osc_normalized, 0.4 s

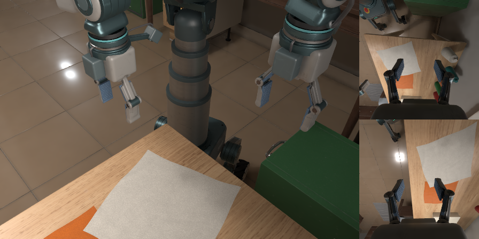R 473 85 949, 0 -1 -100, 28 96 -1, 72. L 406 375 1008, -1 0 -100, 28 96 0, 72. Base. Camera 848 418 1364, -65 -35 -68, -48 88 0

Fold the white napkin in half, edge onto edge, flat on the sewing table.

[0.212, 0.090, -0.286, 0.000, 0.003, -0.749, 0.12, 0.418, -0.220, -0.360, -0.002, -0.001, -0.760, 0.12, 0.000, 0.000, 0.000]
